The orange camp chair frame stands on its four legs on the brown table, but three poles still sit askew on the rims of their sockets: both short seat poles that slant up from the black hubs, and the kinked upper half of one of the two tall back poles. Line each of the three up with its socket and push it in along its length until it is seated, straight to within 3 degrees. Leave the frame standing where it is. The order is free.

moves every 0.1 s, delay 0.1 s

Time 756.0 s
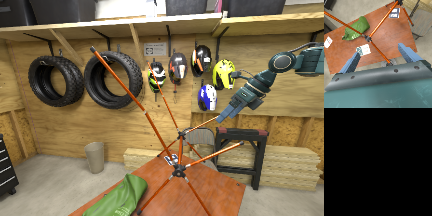C514 R559538364458584533572509569110

hold
R495496504498505502500
R487490511495513506460
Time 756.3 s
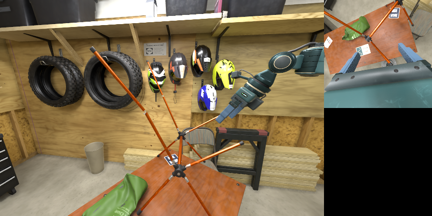C514 R558538364458584533574510567110

R476483518491522510460
R466477522489529514460
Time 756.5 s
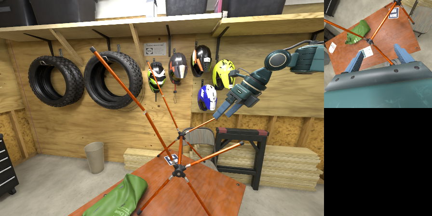C514 R556536366458584534579516559078

R458474523486533518472
R453474519485534520500
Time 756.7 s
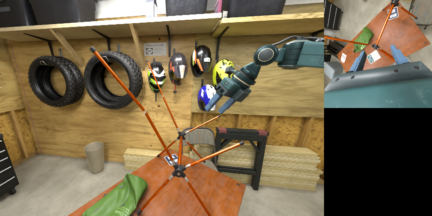C514 R548531371457583536587529539070

R450476514484534520500
R448477509484533520500
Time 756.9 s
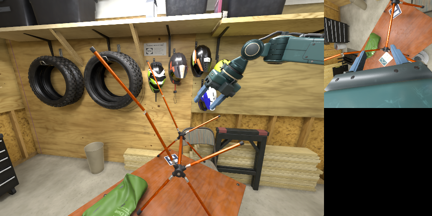C514 R536524375454580538588547507053

R446478504483532521500
R445479499482532522500
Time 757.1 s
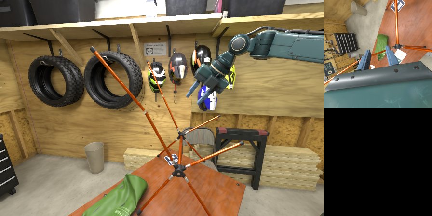C514 R528521376452579539582556488042

R444481492481531522500
R443482487480530522500
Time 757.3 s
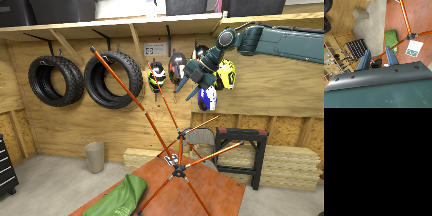C514 R517517375450577540568564463042

R443483482479529523500
R445485477478528522500
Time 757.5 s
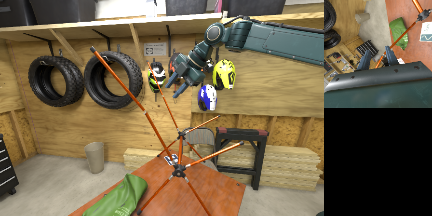C514 R505513372447575540548566441042

R448487472477526521500
R451489470477524520500
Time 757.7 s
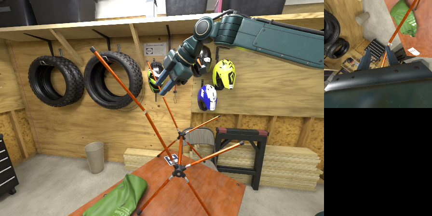C514 R491510366443572539519558421042

R462492474481519516500
R473495479486514511500
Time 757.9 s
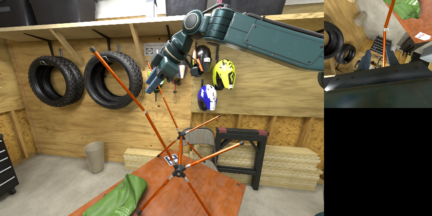C514 R485508361440571537504549413042

R483499488492508507500
R489504497
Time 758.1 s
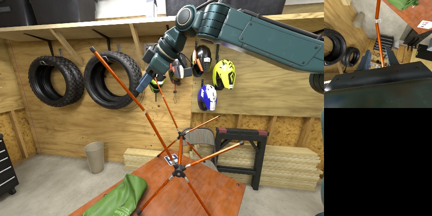C514 R480507357439570537493541409042

R494505502
hold
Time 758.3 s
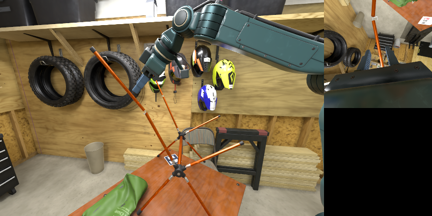C514 R478508357438570536491540409042

R500501501500500500500
hold
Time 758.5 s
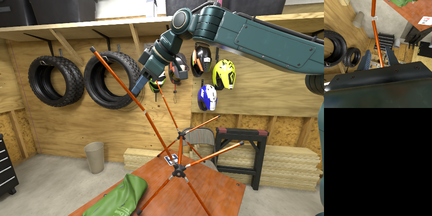C514 R478509357438570537491540409042

hold
R499501501
R494507503
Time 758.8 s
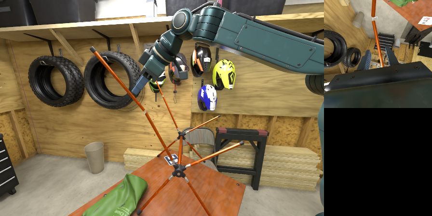C514 R478509357438570537491540409042

R488515507
R484521510
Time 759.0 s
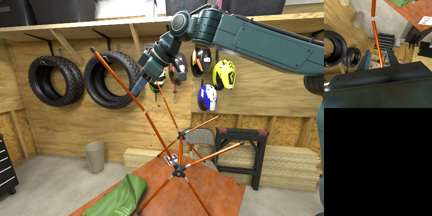C514 R475512359438570536492540409042

R483522511499500500460
R483521510499500500460
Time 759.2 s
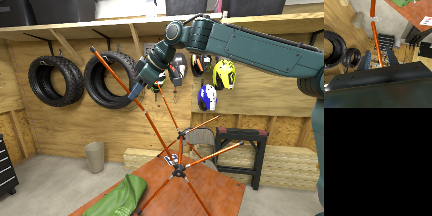C514 R473515360438570536492540409042

R486517508500500500460
R492510505
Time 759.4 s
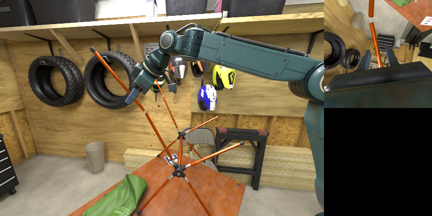C514 R469520363438570536492540409032

R497504502500500501468
hold
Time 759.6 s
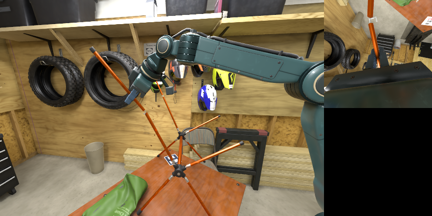C514 R468521363438570536491540409010

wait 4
R500503500
R501505500
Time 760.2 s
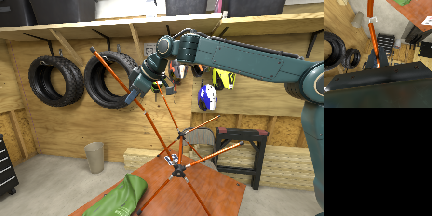C514 R468521363438570536491540409010

R501506500
R501507501
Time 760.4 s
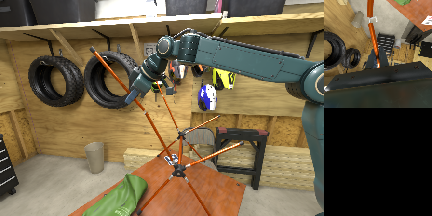C514 R468521363438569536491540409010

R501507502497501500500
R502506504494503501500
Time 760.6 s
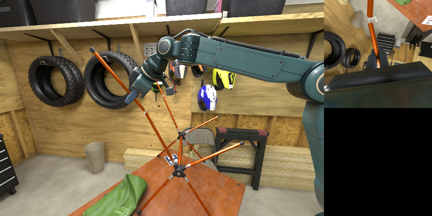C514 R468521363437569536491540409010

R502506506492504502500
R503506506491504502500
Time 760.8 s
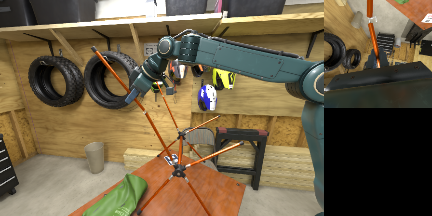C514 R468520364437569534488535407010

R503506507490505503500
R503506507489505503500
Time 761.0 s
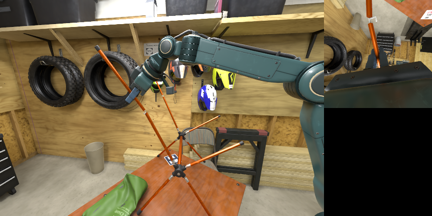C514 R469520365436570532485529406010

R503506507490505503500
R503506507490504502500
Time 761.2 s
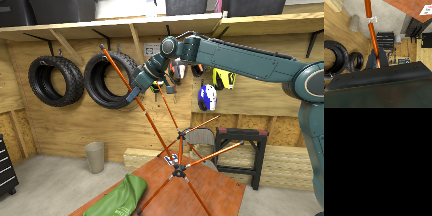C514 R469520366435570530482524405010

R503507506492504502500
R502507505493503501500
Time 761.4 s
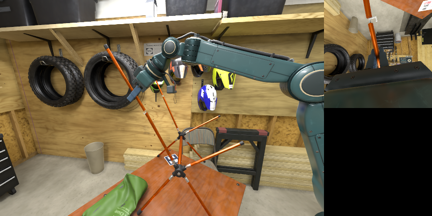C514 R470519368434570527478516404010

R502507503496502500500
hold
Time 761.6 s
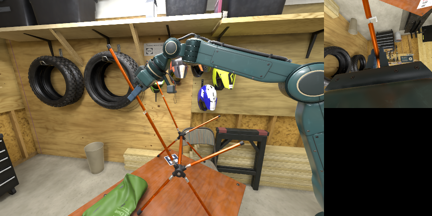C514 R470519368433570526476513404010

hold
R501504500499500499532
R500501500
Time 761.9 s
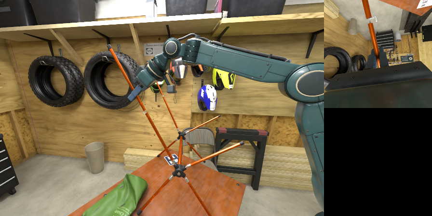C514 R470519368433570526476513404010

R500500500
hold
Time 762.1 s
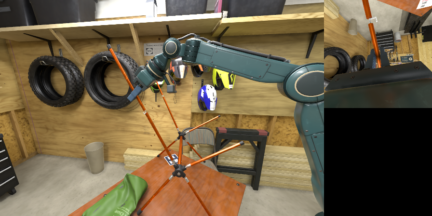C514 R470520368434571526477513404025

hold
hold
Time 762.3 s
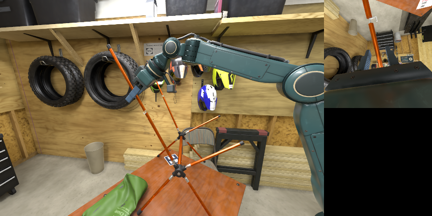C514 R470519368434571525476513404042

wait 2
R508491497
R517483494500500499500
R528476493
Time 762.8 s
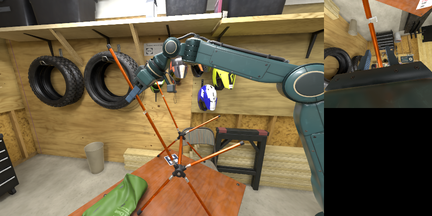C514 R471519368434571525477513404042

R533480497500501498500
R539488505501501497500
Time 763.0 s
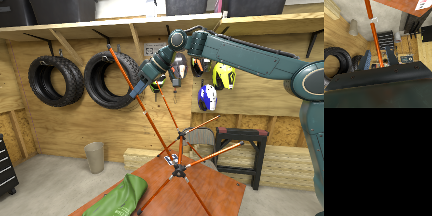C514 R476514366435571525477513404042

R542501514500501495500
R547513521500501493500
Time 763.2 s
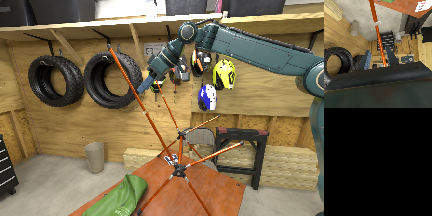C514 R483511367436572526476514404042

R551521523499501492500
R554526521499501492500
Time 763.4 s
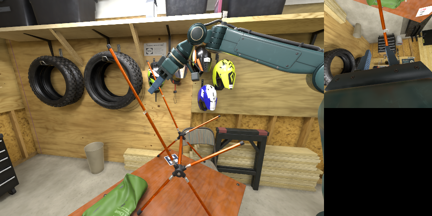C514 R495514372440576527476515404042

R557528518498501492500
R558528512497500492500
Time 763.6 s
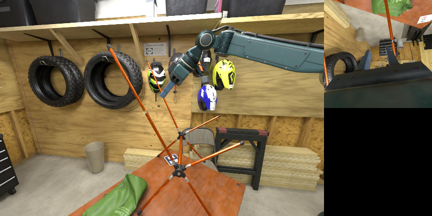C514 R504518376444578527476516404042

R559529508496500492500
R559529502495501493500
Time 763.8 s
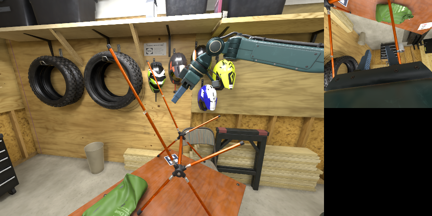C514 R515524378448581525477515404042

R558529497494501494500
R558530491494501495500
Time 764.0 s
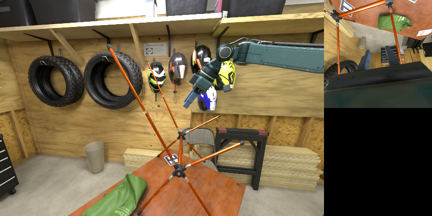C514 R530531379453585522477512403042

R555530485493500496500
R553530478493500497500
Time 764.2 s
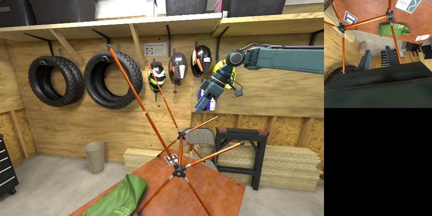C514 R541537377455587519477509403042

R551529473492501498500
R544527469492501500500
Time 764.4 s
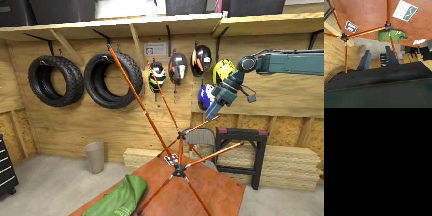C514 R550542374456589515477505403042

R536525468492501501500
R526519472494500501500
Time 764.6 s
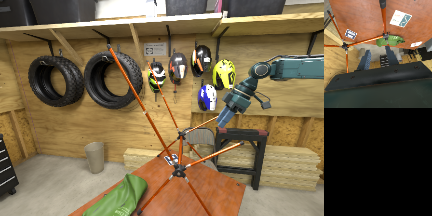C514 R559547368456589511476500403042

R516513480496500501500
R506510490
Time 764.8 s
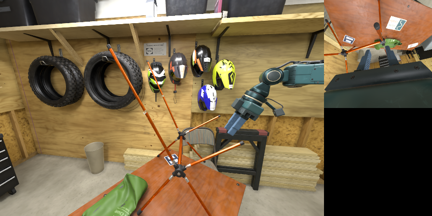C514 R565552362455589507476496403042

R499510497
R497507500
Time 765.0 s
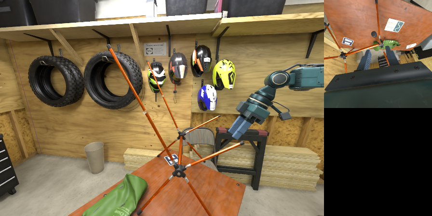C514 R566554359454589506476494403042

R498503501499500500500
hold
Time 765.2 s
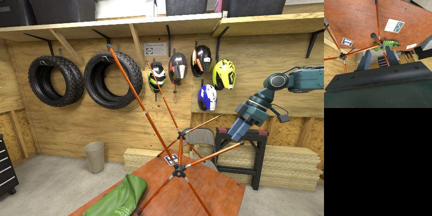C514 R566555359454589506476494403042

hold
hold
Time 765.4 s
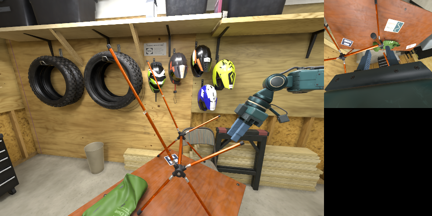C514 R566555359454589505476493403042

R500509499
R501519498
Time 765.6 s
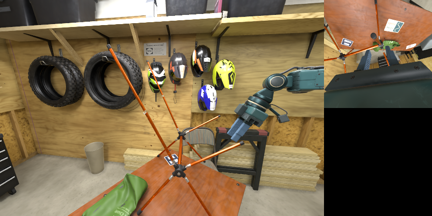C514 R566555359454589505476493403042

R501526498
R501528498500500500460
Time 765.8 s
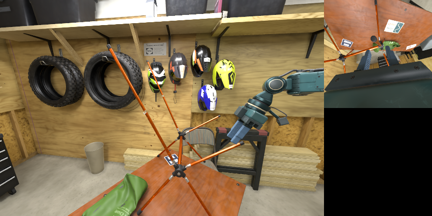C514 R566559359454589505476493403042

R501526498500500499460
R501521498500500499460
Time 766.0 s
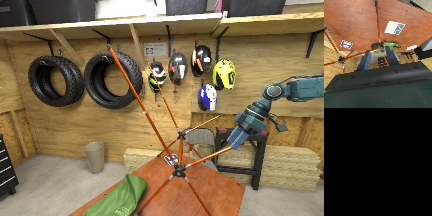C514 R566565359454589505476493403042

R500512499
R500505499500500500471
